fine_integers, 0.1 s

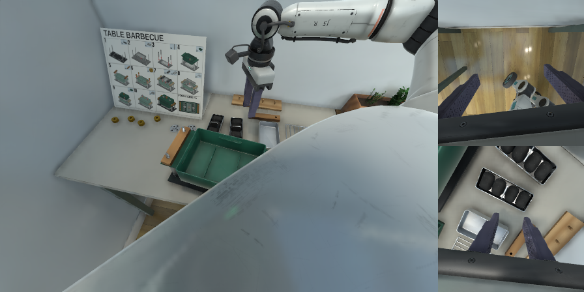R 416 -387 909, 0 1 -100, 92 -40 -1, 48. L 300 470 1014, 0 0 -100, 77 -64 0, 128. Base. Head -36 55. Camera 128 -42 1294, 46 -34 -82, -59 -81 0
41595,-38682,90911,-26198,-17219,-7,4763,30037,47035,101381,28449,13244,-31,12800,0,0,0,-6293,9598

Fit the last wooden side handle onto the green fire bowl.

41546,-44337,88311,-27927,-14425,-66,4763,30041,47032,101379,28459,13248,-27,12800,-1,-9,-1,-6267,9593
